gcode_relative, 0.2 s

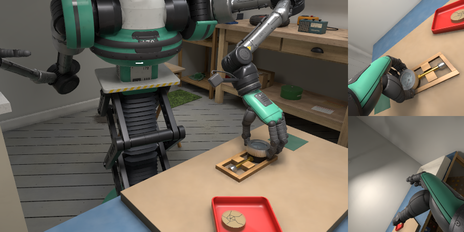R 318 -385 1099, 70 71 10, 71 -70 4, 96, tips 15 -12 123, 21 106 124, 4 106 125, -13 107 122, -28 104 102. L 522 154 877, -1 0 -100, -94 -34 1, 50, tips 16 -15 124, 21 -82 125, 4 -80 125, -12 -74 122, -27 -77 109. Base. Camera 1026 -291 1248, -84 36 -41, 39 92 1

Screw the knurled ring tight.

T2 G91 G1 X-0.4 Y-0.4 Z0.2 A-0.1 B-0.2 C-21.6 S35.1
